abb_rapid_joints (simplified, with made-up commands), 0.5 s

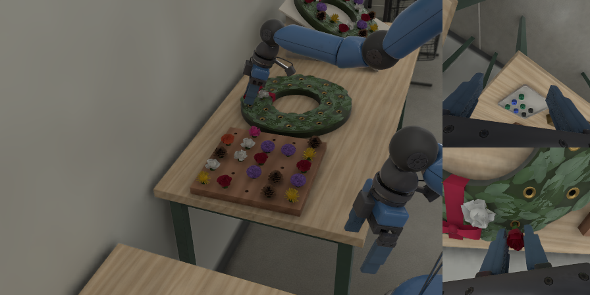R joints 41 35 58 11 -77 -35, 576 -593 797, 34 -5 -94, 12 99 0, 25. L joints -14 1 127 -5 -110 12, 454 137 887, 30 0 -95, 0 100 0, 94. Torso joints 636. Base. Camera 716 800 1618, -2 -81 -58, -99 8 -7
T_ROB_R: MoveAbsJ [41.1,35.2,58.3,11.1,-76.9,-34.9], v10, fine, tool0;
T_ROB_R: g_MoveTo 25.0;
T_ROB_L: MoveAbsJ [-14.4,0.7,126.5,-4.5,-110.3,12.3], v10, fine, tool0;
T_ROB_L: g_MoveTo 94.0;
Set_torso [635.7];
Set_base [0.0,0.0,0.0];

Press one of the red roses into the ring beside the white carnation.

T_ROB_R: MoveAbsJ [41.1,35.8,55.0,11.2,-74.3,-35.4], v30, fine, tool0;
T_ROB_R: g_MoveTo 13.0;
T_ROB_L: MoveAbsJ [-14.5,0.9,126.3,-4.6,-110.3,12.3], v10, fine, tool0;
Set_base [0.0,-0.1,0.0];
